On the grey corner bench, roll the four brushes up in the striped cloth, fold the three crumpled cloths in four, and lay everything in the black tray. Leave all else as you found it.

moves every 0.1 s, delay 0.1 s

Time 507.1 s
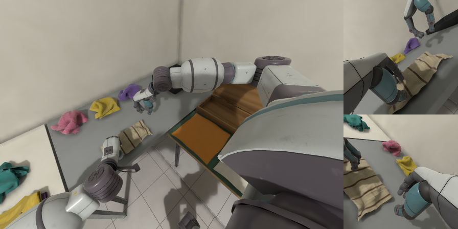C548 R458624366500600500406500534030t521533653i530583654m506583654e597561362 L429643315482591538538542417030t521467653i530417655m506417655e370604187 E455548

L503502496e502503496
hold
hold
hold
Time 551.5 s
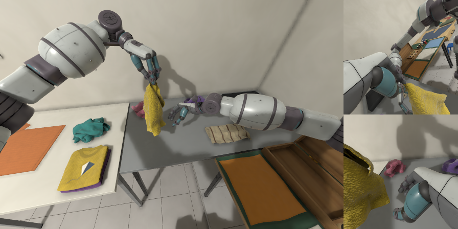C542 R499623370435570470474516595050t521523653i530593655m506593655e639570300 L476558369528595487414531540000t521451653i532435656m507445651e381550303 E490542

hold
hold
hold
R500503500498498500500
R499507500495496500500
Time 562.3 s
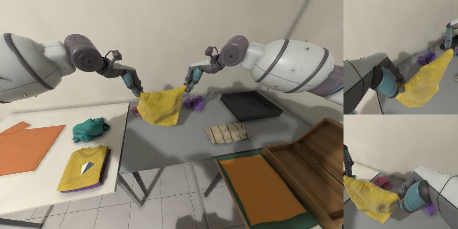C542 R518577383460591487469500595000t522547654i531563655m505556653e642546301 L456576372534594496491499400000t521450653i532435656m507445652e349533271 E490542

R502506513 L500507514
R503511520 L500512520
R504515524 L500515523
R505517522 L501516521
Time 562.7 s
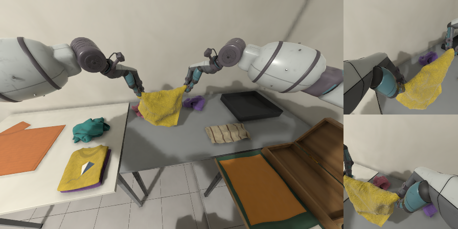C542 R519581391460591487469500595000t522547654i531563655m505556653e640548303 L456581380534594496491499400000t521450653i532435656m507445652e352536275 E490542

R506517517 L501516517501500500500e507505509
R505516511 L502517511e505505506
R505517507 L502517506e503506504
R506520500502500500500 L503520500502500500500
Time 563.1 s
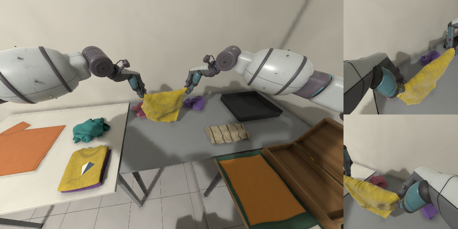C542 R521588396460590487469500595000t522547654i531563655m505556653e639551304 L457588385534594496490500400000t521450653i532435656m507445652e354538278 E490542

R506521496503500501500 L504521496503500500500
R506520491504500501500 L504520491504499500500
R507522487504501501500e511505486 L505521486504499499500
R507521485503501501500e513503484 L504522484504500499500
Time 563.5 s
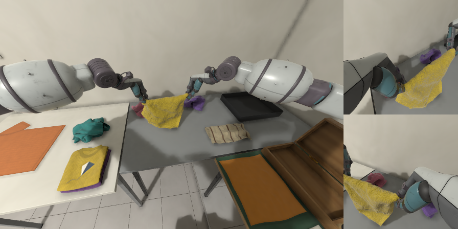C542 R524598393459591491469495595000t522547654i531563655m505556653e643554299 L459598382534594501491505400000t521450653i532435656m507445652e352544276 E490542

R505521484503500502500e512503485 L504521484504500500500
R504521484503499501500e511506485 L503521484503500500500
R504521484503500501500e510506486 L503521484503500499500
R503518485503500501500 L503519484503500499500
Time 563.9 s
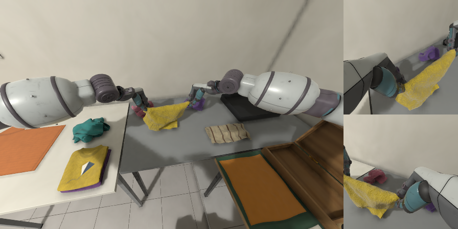C542 R526606387457590496470490595000t522547654i531563655m505556653e648556292 L460606376535593506491510401000t521450653i532435656m507445652e349550272 E490542

R503520483502500501500 L503520483503500500500e494512490
R503517483503500501500 L503517483503500500500
R503518482503500501500 L503518482503501500500
R503519481502500501500 L503519481502500499500
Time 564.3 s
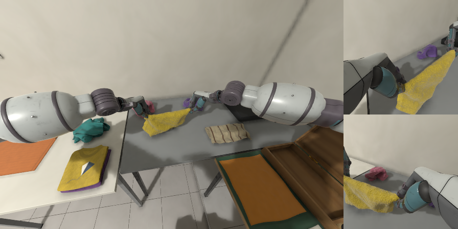C542 R527614379456590500470486594000t522547654i531563655m505556653e651558287 L462614368535593511491515402000t521450653i532435656m507445652e347555268 E490542

R504517481502500501500 L503517481503500499500
R503516480503500501500 L503516481503500500500
R504516480503500501500 L504516480503500500500
R504515480503500501500 L504515480503500500500e495512488
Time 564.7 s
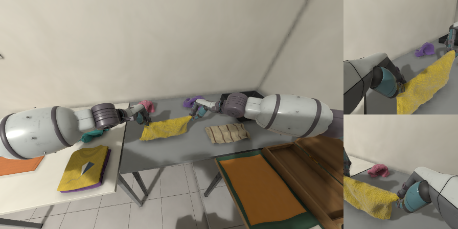C542 R528620372455589503470482594000t522547654i531563655m505556653e654560282 L463620361535592514491518402000t521450653i532435656m507445652e346561264 E490542

R504515480503500501500 L503515480503500499500e496511488
R503514480503500501500 L503514480503500499500
R503514479503499501500 L503515478503500500500
R504512479503499501500 L503513479503500500500
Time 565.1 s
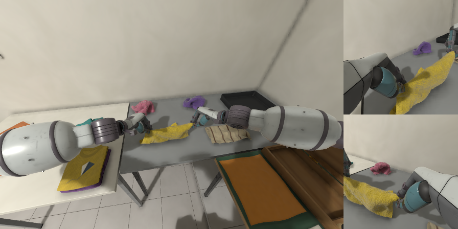C542 R530626364454588507470477593000t522547654i531563655m505556653e657561276 L464626353536591518491523403000t521450653i532435656m507445652e344566259 E490542

R504513479503500502500 L504512478503500499500
R504512478503500502500 L504512478504500499500
R504512478503500501500 L504512478504500500500e497512486
R504511477503500501500 L504511477504500500500
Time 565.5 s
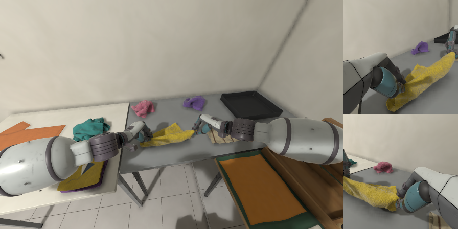C542 R531631355452587511470472591000t522547654i531563655m505556653e660562269 L466631344537590523491528404000t521450653i532435656m507445652e342573252 E490542

R505511478503500501500 L504511478503500500500
R504509479503500501500 L504510479502501499500
R503507482503500501500 L503507482503501500500
R502505487 L502505486502500500500
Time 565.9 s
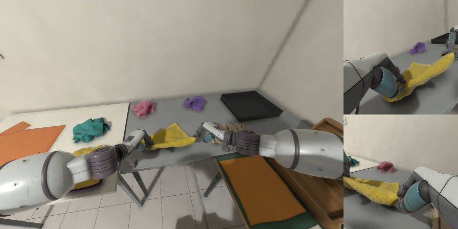C542 R533635346451586515471468590000t522547654i531563655m505556653e663562262 L467635335537589527491532406000t521450653i532435656m507445652e341578246 E490542

R501504491501500501500 L501504491
R501502496 L501502496
R501502498500500500500 L501501499501500500500
R500500500
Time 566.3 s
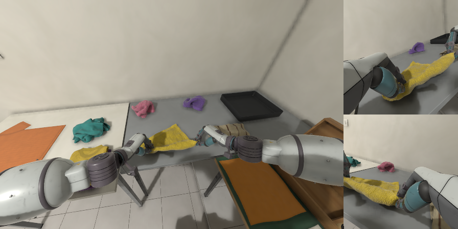C542 R534637342450585516471466589000t522547654i531563655m505556653e664562260 L468637331537588529491534406000t521450653i532435656m507445652e341580243 E490542

hold
hold
hold
R498497504499500498500 L498498501501498500500
R495493508498499495500 L497495503503496500500
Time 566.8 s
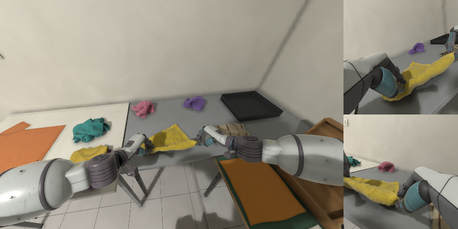C542 R533637342450585516471466590000t522547654i531563655m505556653e664561260 L468637331537588529491535407000t521450653i532435656m507445652e341581243 E490542

R492488512497499492500 L495491505506494500500e501504498
R490485514496498490500 L494489506508493500500e502507498
R489484515495498489500e489499527 L494490506508492500500e503510498
R488486515495498489500e487500530 L494491506508491500500e504513499
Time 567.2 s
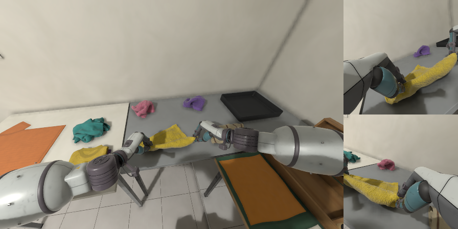C542 R531632347459590512467473590000t522547654i531563655m505556653e662562266 L466633334534586539498542409000t521450653i532435656m507445652e342583242 E490542

R488488516495498489500 L494490507509491500500e505513499
R487492516495498489500 L495493507509492500500
R487493517496498489500 L495495507508492501500
R487496517496497489500 L494497507508492501500
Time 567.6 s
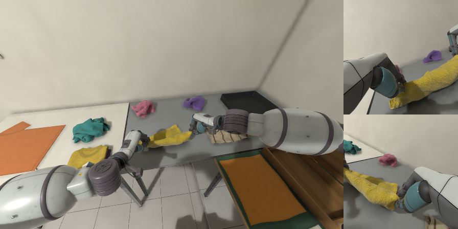C542 R526627354475597503460487591000t522547654i531563655m505556653e653563282 L463629337528579554511553416000t521450653i532434656m507445652e344589242 E490542

R486498517496496489500 L494496507507493502500
R486499516497496489500t504537483 L494497507506493503500
R486500516498496490500 L495497507505494503500
R486501517498496490500 L495499506505494503500
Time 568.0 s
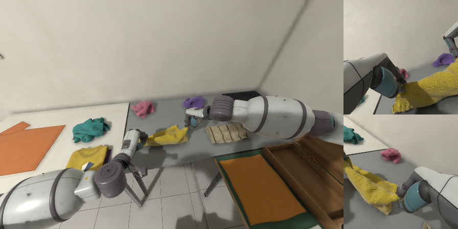C542 R522627360489599498454497589000t522547654i531563655m505556653e646565293 L460627340520575563517561422000t521450653i532434656m507445652e346593242 E490542

R485501518498496489500 L494499507505494504500e506507506
R485502517498496489500 L494499507505494504500e507507507
R485503517497496489500 L494498507506494503500e507508506
R485505517497496489500 L495499506505494503500
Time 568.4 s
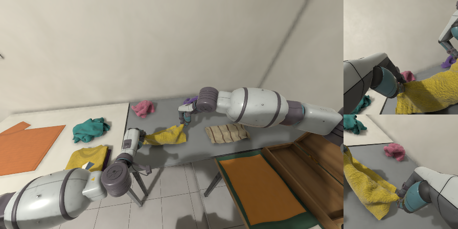C542 R516628368507600494449509585000t522547654i531563655m505556652e632566308 L457626344510570570520568429000t521450653i532434656m507445652e350597245 E490542

R486505515498496490500 L495499506505495503500
R488504513499496492500 L496499505504495502500
R491504510499497494500e482497514 L497500503503496501500
R493503507499498496500e488496510 L498500502502498501500
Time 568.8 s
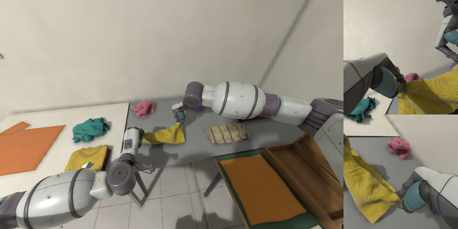C542 R511630374520597491446519582000t522547654i531563655m505556652e621566317 L455626346502566575523573435000t521450653i532434656m507445652e352600247 E490542

L499501501501499501500
R499502500
hold
hold
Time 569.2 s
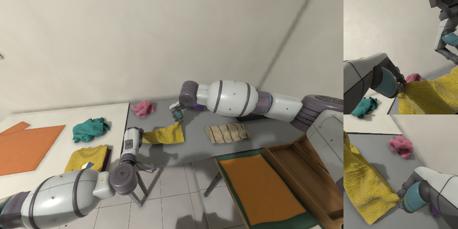C542 R510630375523597490445521581000t522547654i531563655m505556652e619565318 L454626347500565576523574437000t521450653i532434656m507445652e353601247 E490542

hold
hold
hold
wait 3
R500501500500501500500 L500503500
